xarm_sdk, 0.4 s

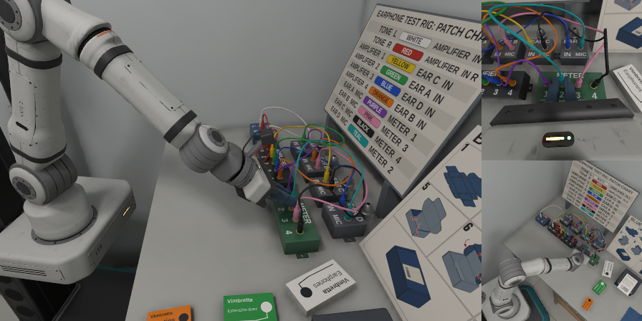R 660 -18 869, 72 26 -64, 35 -94 1, 10. Camera 640 -533 1281, -14 84 -53, 99 15 -1
arm.set_servo_cartesian([660.0, -18.5, 869.0, 178.8, -49.9, 21.6])
arm.set_gripper_position(79)

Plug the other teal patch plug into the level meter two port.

arm.set_servo_cartesian([659.1, -18.4, 860.3, 178.9, -49.7, 21.6])
arm.set_gripper_position(1)
